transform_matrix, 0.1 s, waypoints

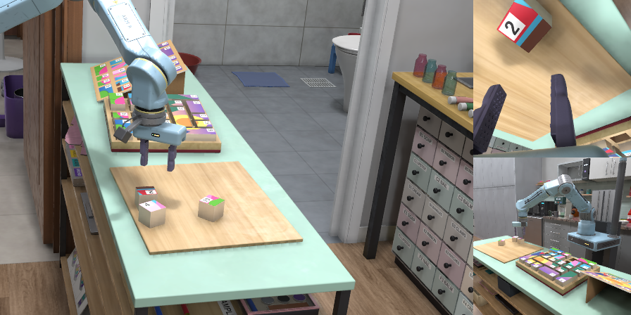R 594 -118 96, 0 0 -100, -95 31 0, 49. Base. Camera 678 -1659 763, 6 92 -39, 99 -3 10
matrix: -0.310 -0.951 0.005 0.594 -0.951 0.310 0.004 -0.118 -0.005 -0.003 -1.000 0.096; gripper: 0.049
base: 0.000 0.000 0.000

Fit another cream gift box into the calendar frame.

matrix: -0.657 -0.754 0.009 0.599 -0.754 0.657 -0.006 -0.194 -0.002 -0.010 -1.000 0.096
